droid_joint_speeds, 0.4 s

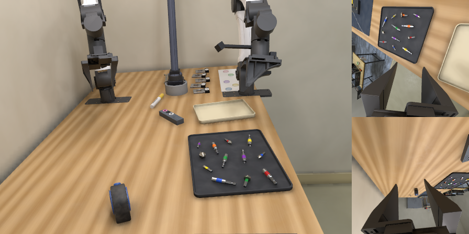R joints 19 -21 119 50 92 -4, 318 -219 147, 52 14 -84, -36 93 -7, 65. L joints -4 -20 126 40 83 96, 380 255 145, 55 -9 -83, -83 -15 -54, 62. Camera 1298 145 466, -91 -11 -41, -8 99 -9

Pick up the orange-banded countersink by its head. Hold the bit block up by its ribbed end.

[0.66, 0.41, -0.32, 0.08, 0.20, 0.39, 0.30, 0.32, 0.70, -0.71, 0.03, 0.07, -0.81, 0.55]
